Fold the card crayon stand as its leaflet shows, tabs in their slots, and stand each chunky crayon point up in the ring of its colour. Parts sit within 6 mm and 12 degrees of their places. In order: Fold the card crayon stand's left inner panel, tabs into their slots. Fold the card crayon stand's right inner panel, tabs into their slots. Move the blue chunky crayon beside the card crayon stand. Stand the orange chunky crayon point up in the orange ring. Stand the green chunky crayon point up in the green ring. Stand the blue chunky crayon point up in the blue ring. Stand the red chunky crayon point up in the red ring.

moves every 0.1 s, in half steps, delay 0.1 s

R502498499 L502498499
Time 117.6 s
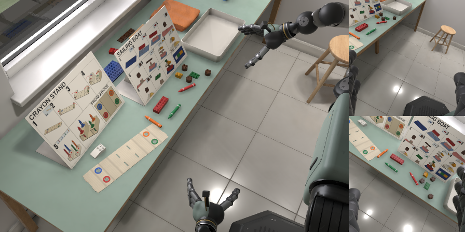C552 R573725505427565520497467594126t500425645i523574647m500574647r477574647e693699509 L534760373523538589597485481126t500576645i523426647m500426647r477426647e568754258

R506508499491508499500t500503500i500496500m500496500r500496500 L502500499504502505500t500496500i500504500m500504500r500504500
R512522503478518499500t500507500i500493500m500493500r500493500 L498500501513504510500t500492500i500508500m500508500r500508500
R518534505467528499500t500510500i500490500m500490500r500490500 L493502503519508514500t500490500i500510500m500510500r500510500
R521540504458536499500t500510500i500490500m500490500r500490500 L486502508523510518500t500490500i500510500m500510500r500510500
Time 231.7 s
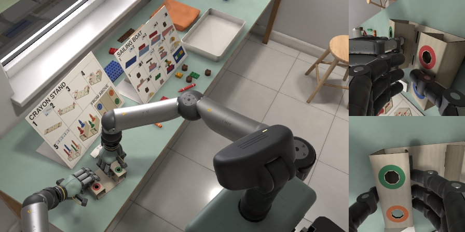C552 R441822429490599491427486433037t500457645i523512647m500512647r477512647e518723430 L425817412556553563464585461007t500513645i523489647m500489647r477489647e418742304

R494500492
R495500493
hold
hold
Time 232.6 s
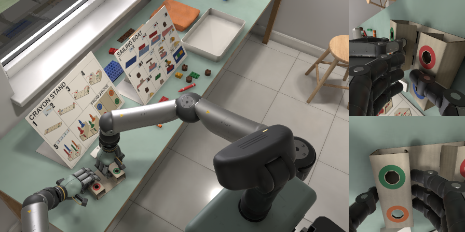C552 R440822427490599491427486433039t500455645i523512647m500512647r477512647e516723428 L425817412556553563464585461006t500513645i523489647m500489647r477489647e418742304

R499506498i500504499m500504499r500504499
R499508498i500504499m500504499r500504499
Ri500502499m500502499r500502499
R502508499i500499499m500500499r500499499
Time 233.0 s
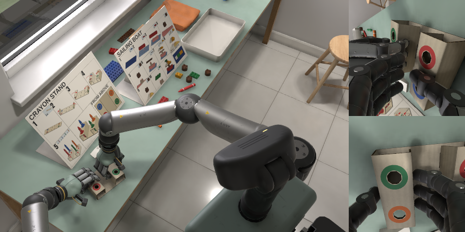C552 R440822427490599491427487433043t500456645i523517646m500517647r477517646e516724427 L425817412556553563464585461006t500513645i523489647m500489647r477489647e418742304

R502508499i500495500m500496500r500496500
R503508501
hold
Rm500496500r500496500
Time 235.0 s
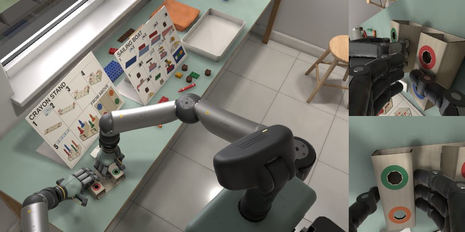C552 R440823427490599491427486433044t500457645i523518646m500519647r477519647e516724428 L425817412556553563464585461007t500513645i523489647m500489647r477489647e418742304

hold
hold
hold
hold
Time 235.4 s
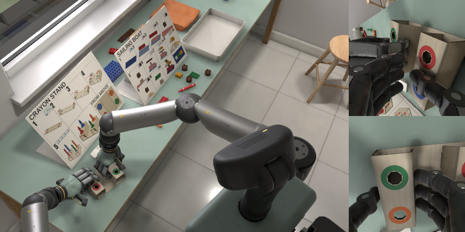C552 R440823427490599491427486433043t500457645i523518646m500518647r477518647e516724428 L425817412556553563464585461007t500513645i523489647m500489647r477489647e418742304

R502498499 Lt500519505
hold
R500498500
Lt500518504
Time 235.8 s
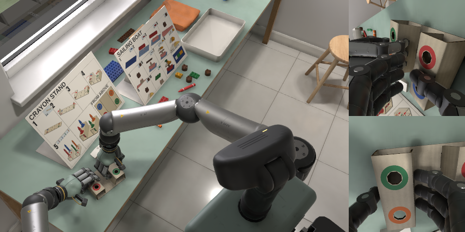C552 R440822427490599491427486433043t500457645i523517646m500518647r477518647e516724428 L425817412556553563464585461007t500513645i523489647m500489647r477489647e418742304

hold
hold
Ri500496501m500495500r500495500
Rm500496501r500496501
hold
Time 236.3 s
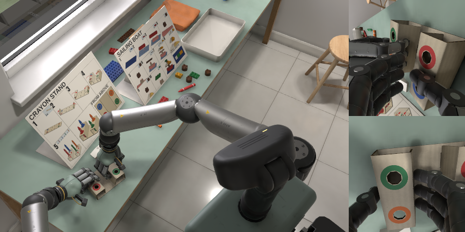C552 R440822427490599491427486433042t500456645i523517647m500517647r477517647e516724428 L425817412556553563464585461007t500513645i523489647m500489647r477489647e418742304

Ri500495500m500495500r500495500
Ri500493499m500492498r500492498
Ri500492497m500492497r500492497
hold
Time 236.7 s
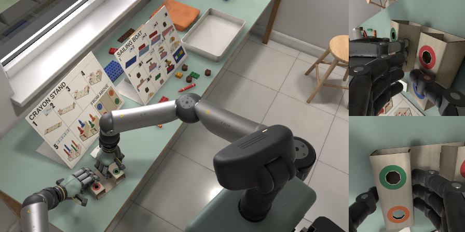C552 R440822427490599490427486433041t500455645i523514648m500514648r477514648e516724428 L425817412556553563464585461007t500513645i523489647m500489647r477489647e418742304

hold
R502498499 Lt500517503
hold
hold
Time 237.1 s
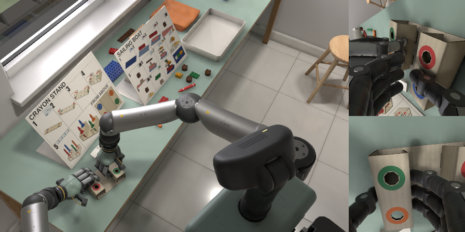C552 R440822427490599491427486433038t500455645i523511646m500511646r477511646e516724428 L425817412556553563464585461006t500513645i523489647m500489647r477489647e418742304

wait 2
R499500498 Lt500518504
R498500496
R498500496
R498502496
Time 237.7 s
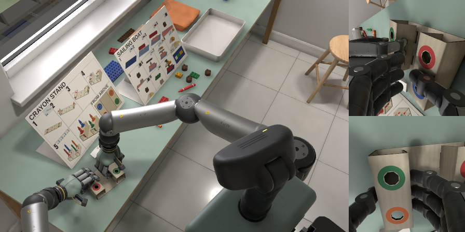C552 R440822427490599491427486433039t500454645i523511646m500511646r477511646e516724428 L425817412556553563464585461006t500512645i523489647m500489647r477489647e418742304

Lt500519504
R499502498
hold
R502504499
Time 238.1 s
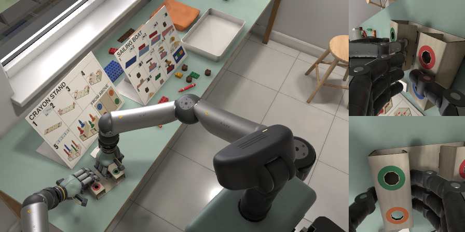C552 R439822427490599491427486433039t500454645i523511646m500511646r477511646e516724427 L425817412556553563464585461006t500513645i523489647m500489647r477489647e418742304

hold
hold
hold
R502506499
hold
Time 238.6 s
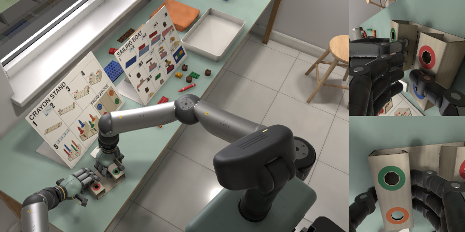C552 R439823427490599491427487433039t500454645i523511646m500511646r477511646e515724427 L425817412556553563464585461006t500513645i523489647m500489647r477489647e418742304

R502508499
Lt500519504
R502508499
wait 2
R502506499
R502502499
R499502498
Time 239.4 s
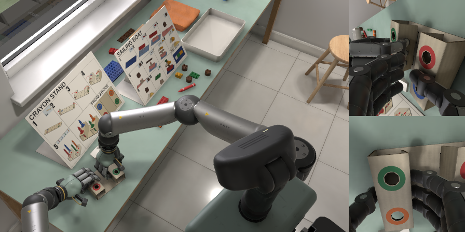C552 R439823427490599491427487433039t500454645i523511646m500511646r477511646e515724427 L425817412556553563464585461006t500513645i523489647m500489647r477489647e418742304

R499500498
hold
R499500498
R499502498
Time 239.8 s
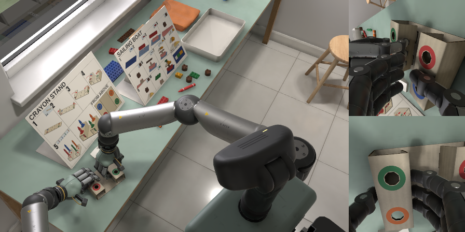C552 R439823427490599491427487433039t500454645i523511646m500511646r477511646e515724427 L425817412556553563464585461006t500513645i523489647m500489647r477489647e418742304

R499504498
R499506498
R501506497
R502508499i500504501m500504500r500504500
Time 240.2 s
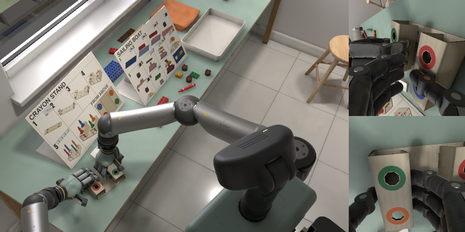C552 R439823427490599491427487433039t500454645i523511646m500511646r477511646e515724426 L425817412556553563464585461007t500513645i523489647m500489647r477489647e418742304

Ri500506502m500506501r500506501
R502508499i500507502m500506501
Ri500503500m500502500r500502500
Ri500498499m500499500r500499500
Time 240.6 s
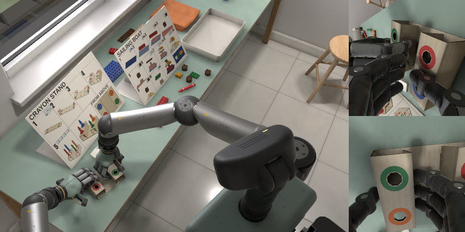C552 R439824427490599491427487433043t500456645i523517648m500516647r477516647e515725426 L425817412556553563464585461007t500513645i523489647m500489647r477489647e418742304

Rm500497500r500497500
Ri500497499m500497500
hold
R502500499500500500500r500498499
Ri500498500m500498499r500497499
Ri500496500m500496498r500496498
Ri500495500m500495498r500496498
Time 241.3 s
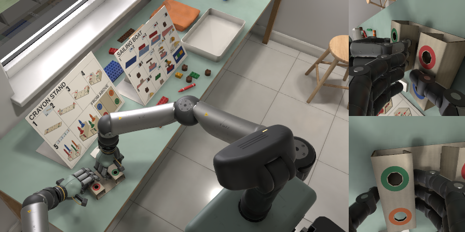C552 R439823427491599492427487433040t500456645i523514647m500514647r477514647e515725426 L425817412556553563464585461007t500513645i523489647m500489647r477489647e418742304

Ri500494499m500495498r500496498
R503500501m500495498r500496498
R503502503i500495498m500495498
R504502505i500497498r500496498 Lt500519505
R507502506i500499499
R508502508m500494498r500495499
R508502508i500499498 Lt500519504
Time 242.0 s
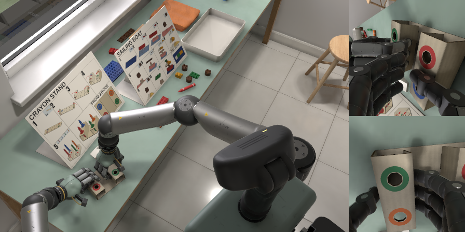C552 R439824427490599491427487433040t500456645i523514647m500514647r477514646e515725426 L425817412556553563464585461007t500513646i523489647m500489647r477489647e418742304

R508502508
hold
R507502506
hold
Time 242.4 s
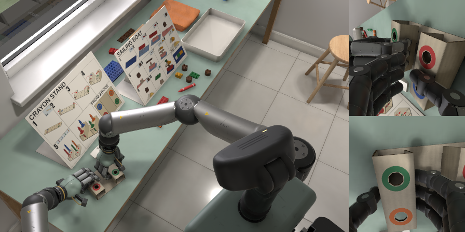C552 R440824427490599491427487432039t500457645i523515646m500514647r477514647e516725427 L425817412556553563464585461007t500513646i523489647m500489647r477489647e418742304

hold
Rt500493500i500504499m500504499r500504499
Rt500488499 Lt500518503
Rt500485499i500504499m500504499r500504499
Rt500495499i500504499m500504499r500504499
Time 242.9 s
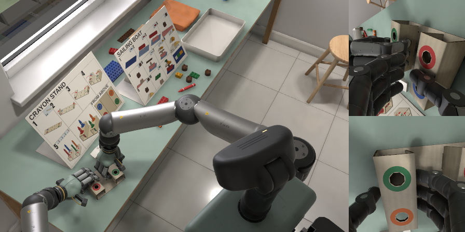C552 R440824427490599491427487433047t500453645i523518646m500517646r477517647e516725428 L425817412556553563464585461007t500513645i523489647m500489647r477489647e418742304

Rt500502500i500505500m500505500r500505500
Rt500506501i500507501m500506501r500506501
Ri500504501m500506501r500506501
Ri500502501
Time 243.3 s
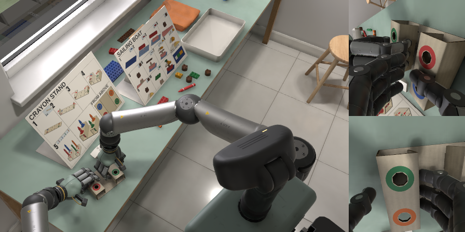C552 R440824428490599491427487433056t500449645i523524645m500523646r477523646e516725428 L425817412556553563464585461006t500513645i523489647m500489647r477489647e418742304

Rt500502500m500501500r500502500
hold
hold
R503480501 L507506495
R503460501 L507492495
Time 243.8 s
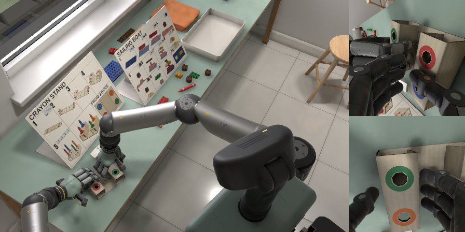C552 R440824428490599491427487433056t500452645i523526646m500526647r477527647e516725428 L425817412556553563464585461006t500513645i523489647m500489647r477489647e418742304

R503446501 L507474495
R504444500 L504462494
R504448498 L505458496t500502501
R506460499 L504462500t500488498
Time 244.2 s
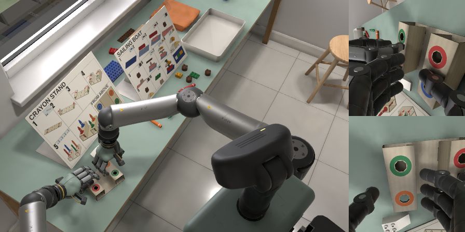C552 R440814428490599491427487433056t500452645i523526646m500526647r477527647e518718431 L426812411557553563465585460021t500528648i523489647m500489647r477489647e417739301

R504478500 L503478501t500485497
R503492501 Lt500487497
hold
hold
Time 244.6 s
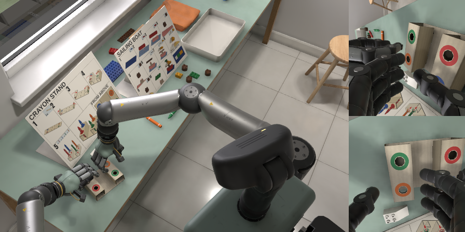C552 R440808428490599491427487433056t500452645i523526646m500526647r477527647e518715431 L426807411557553563465585460010t500517646i523489647m500489647r477489647e416738300

hold
hold
R506498499 L504498500
hold
hold
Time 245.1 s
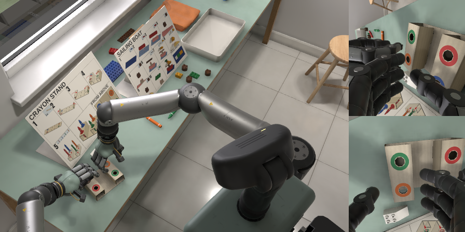C552 R440808428490599491427487433056t500452645i523526646m500526647r477527647e519715431 L426808411557553563465585460007t500513645i523489647m500489647r477489647e416738300

R504498498 L504500498
hold
L504498498
R504496500 L504494500
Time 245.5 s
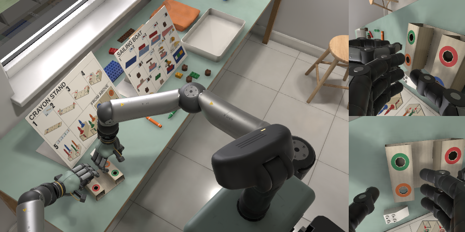C552 R440808428490599491427487433056t500452645i523526646m500526647r477527647e519715432 L426808411557553563465585460007t500513645i523489647m500489647r477489647e416738299

R504484500e495486493 L503484501e499484509
R504470498e495470493 L502470499e499468509
R504456498e495460493 L504454498e501458506
R506448498e496456495 L504446498e501456506
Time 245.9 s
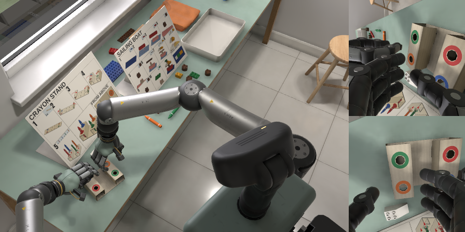C552 R440805428490599491427487433056t500452645i523526646m500526647r477527647e519711432 L426804411557553563465585460007t500513645i523489647m500489647r477489647e416734299

R504446498e496454495 L503446501e501454506
R502452499e495460493 L503454501e501458506
R503462501e495468493 L504462498e501464508
R504460500e495466493 L502460499e501462508
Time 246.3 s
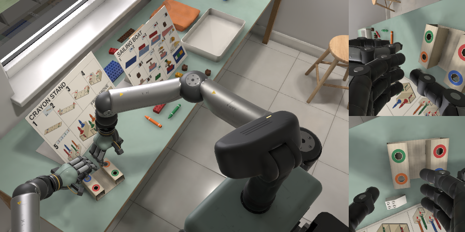C552 R440794428490599491427487433056t500452645i523526646m500526647r477527647e519701432 L426794411557553563465585460007t500513645i523489647m500489647r477489647e416724299

R504456498e495460493 L503456501e501458508
R504458498e495462493 L504458500e501462508
R504462500e495466493 L504460498e501464508
R504462500e495466493 L504462498e501462508
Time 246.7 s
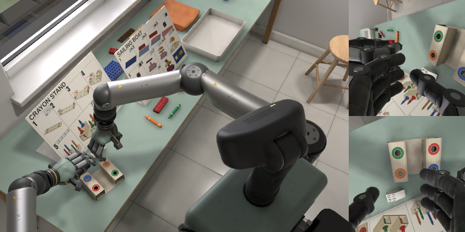C552 R440785428490599491427487433056t500452645i523526646m500526647r477527647e519693432 L426785412557553563465585460007t500513645i523489647m500489647r477489647e416716299

R504470500e494470492 L504470500e503464512
R504484498e494484492 L504482500
hold
hold
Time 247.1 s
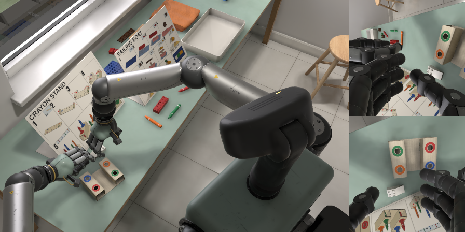C552 R440780428490599491427487433056t500452645i523526646m500526647r477527647e519686432 L426779411557553563465585460007t500513645i523489647m500489647r477489647e416708300

hold
hold
R533486510498502505500 L490476482496504517500
R563478521495506513500 L473456464492510532500t500503500i500497500m500497500r500496500
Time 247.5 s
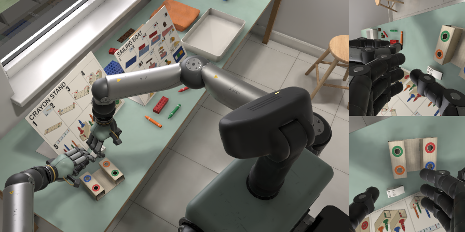C552 R440780428490599491427487433056t500452645i523526646m500526647r477527647e519686432 L426779411557553563465585460007t500513645i523489647m500489647r477489647e416709299

R590474531491508519500 L463446449489512544500t500507500i500493500m500493500r500493500
R603476532490508522500 L459448441485514552500t500510500i500490500m500490500r500490500
R608478534490508522500e651510578 L452448434486518558500
R607482532488508523500e659510560 L448450429485518561500
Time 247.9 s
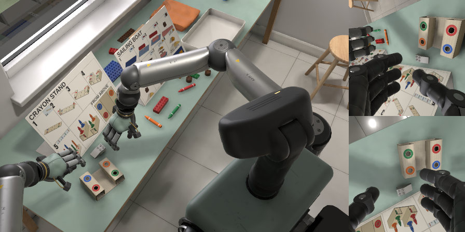C552 R457775434478597487426475437056t500452645i523526646m500526647r477527647e544686452 L418770401543572554438567459018t500518645i523483647m500483647r477483647e413694292

R607484532488508523500e661514544 L444454426483518562500
R608486534488510523500e662518526 L447460427483518562500
R606488535489510524500e663516508 L448462429482518560500
R606488535491508524500 L448466429483518562500
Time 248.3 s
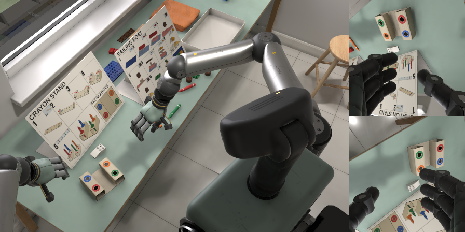C552 R479772441460590482428457445056t500452645i523526646m500526647r477527647e580689462 L405761386511590542411528464027t500523645i523478647m500478647r477478647e414681284

R607490532490508522500 L449472428483518562500
R606490535488508523500 L448474429485516561500
R606494533488508523500 L447480427484516559500
R604494534491510524500 L448482429484516559500e511498456
